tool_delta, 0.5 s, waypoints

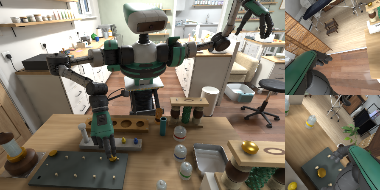R -133 438 362, -1 100 -1, 28 0 -96, 71, tips 15 4 124, 24 90 125, 6 90 125, -10 40 66, -22 39 59. L 496 98 699, 0 100 0, -45 0 89, 96, tips 15 12 123, 21 -106 124, 4 -106 125, -13 -107 122, -28 -104 102. Base. Camera 530, -1 51 86, 100 2 0

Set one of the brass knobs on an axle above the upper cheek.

R500509533500500499475t500514500i500486500m500487500r500500500l500500499 L500500500 B500500500
